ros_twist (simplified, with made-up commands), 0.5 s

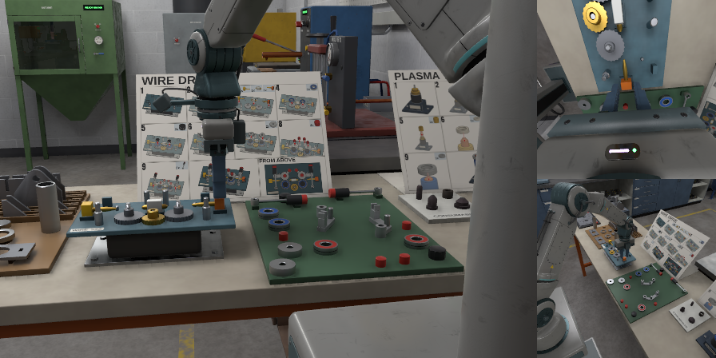R 566 252 103, 0 0 -100, 100 -5 0, 26. Base. Camera -304 320 358, 95 -17 -27, -17 -98 -1

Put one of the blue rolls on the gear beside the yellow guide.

twist: {linear: {x: 0.044, y: -0.121, z: 0.009}, angular: {x: 0.00, y: -0.01, z: -0.18}}
gripper: {position: 0.054}
cmd_vel: {linear: {x: 0.000, y: 0.000}, angular: {z: 0.000}}
